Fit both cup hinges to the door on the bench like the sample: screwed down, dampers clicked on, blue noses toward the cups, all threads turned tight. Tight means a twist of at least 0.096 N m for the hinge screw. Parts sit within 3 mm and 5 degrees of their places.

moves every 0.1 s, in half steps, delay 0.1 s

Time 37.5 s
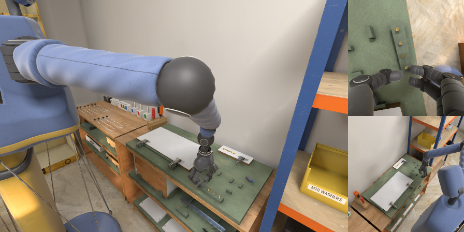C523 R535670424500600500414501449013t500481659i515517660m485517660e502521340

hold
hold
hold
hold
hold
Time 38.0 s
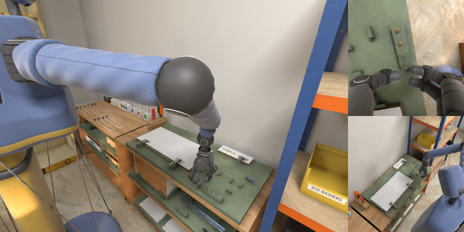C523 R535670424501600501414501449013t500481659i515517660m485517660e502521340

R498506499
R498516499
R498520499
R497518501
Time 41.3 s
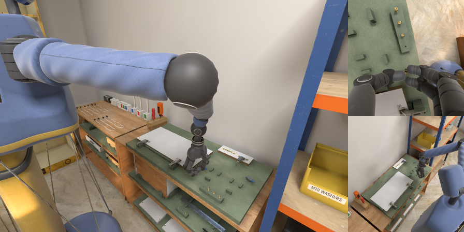C523 R526663438500600498411499454000t500487659i515511661m485509660e506520348

R437492597496512505500
R438494595495512502500
R437498597495512502500e527516605
R436500599497512503500e523512603
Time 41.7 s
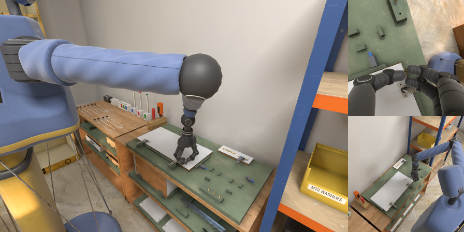C523 R514662458498600495407496463000t500487659i515511661m485509660e512522366

R440502594497512503500
R450506581497510503500
R461508566497508501500
R477516544
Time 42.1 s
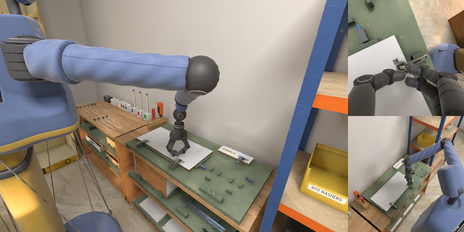C523 R503663477495600493405493471000t500487659i515511661m485509660e517525388

R489524526500502500500
R498528514
R502528512
R499518508
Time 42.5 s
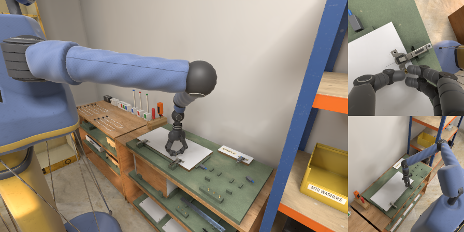C523 R501669482495600492404493472000t500487659i515511661m485509660e517529396

R498504504
hold
hold
hold
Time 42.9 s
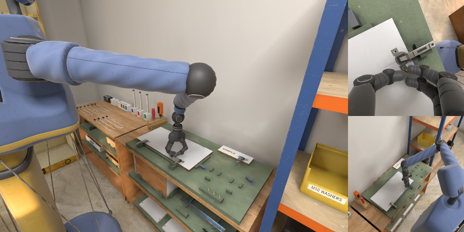C523 R501671483495600492404493472000t500487659i515511661m485509660e517531397

hold
hold
R500502500e500498504
R504506502
R504506502
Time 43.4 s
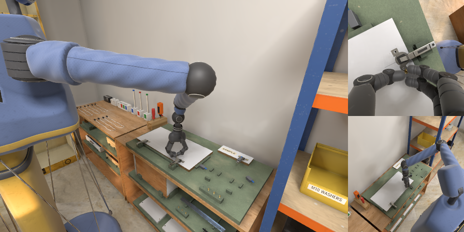C523 R502672483495600492404493472000t500487659i515511661m485509660e517531397

R502506501
R499506502
R498506504
R496504505
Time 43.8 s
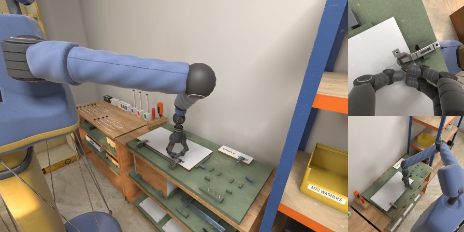C523 R502673483495600492404493472000t500487659i515511661m485509660e517531398

R496504505
R497504503
R497504501
R496502500
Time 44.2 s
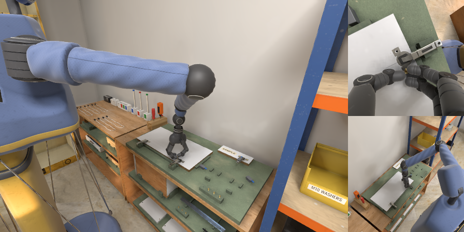C523 R502675484495600492404493472000t500487659i515511661m485509660e517532399

hold
R497498501i500498498
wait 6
Rt500501500i500499500
Rt500499500i500499500
Rt500498500i500502500m500502500
Rt500497500i500503500m500503500
Rt500496500i500504500m500505500
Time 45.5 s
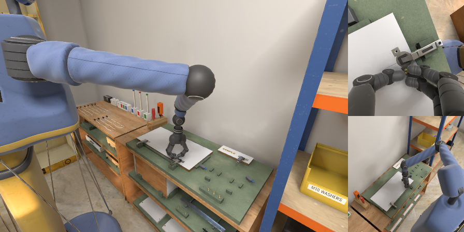C523 R502675484495600492404493472002t500486659i515512660m485510660e517533399

Rt500496500i500505500m500507500
Rt500497500i500503500
hold
hold
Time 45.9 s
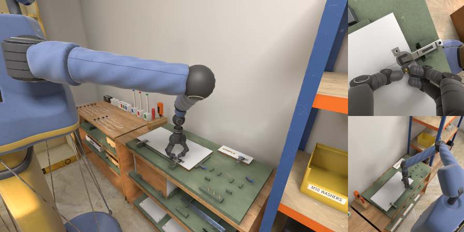C523 R502675484495600492404493472012t500482659i515517660m485516660e517533399

hold
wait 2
R498472499
R501450494
R513442475500496500500
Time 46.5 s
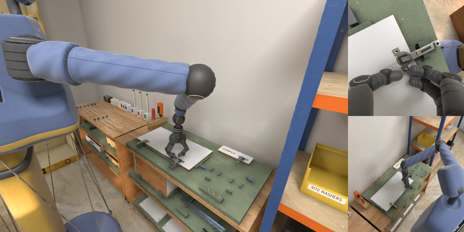C523 R502672484495600493404493472013t500482659i515517660m485517660e517532399

R526448450500492500500
R540456428503492499500e494466417
R547464416504490500500e489468404
R552476409504488500500e484474400
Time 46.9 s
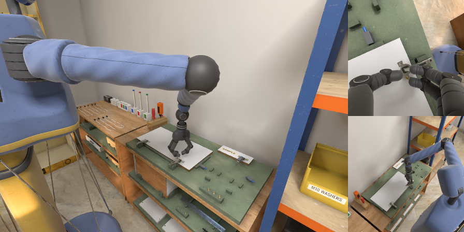C523 R509662472496600494406494467013t500482659i515517660m485517660e516524386

R551484406503488499500
R551492406503488499500
R552494409503488497500
R553498407503488497500e472492414
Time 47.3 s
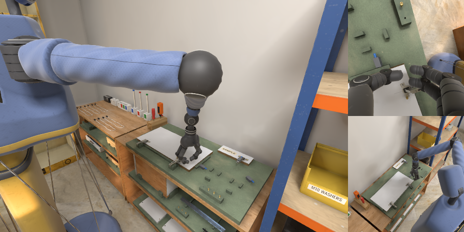C523 R520660452497600497409496459013t500482659i515517660m485517660e512520365

R551500406503488497500e470494422
R551504406502490496500e471496426
R550508408502492496500e470500433
R547510416503494497500e471506440
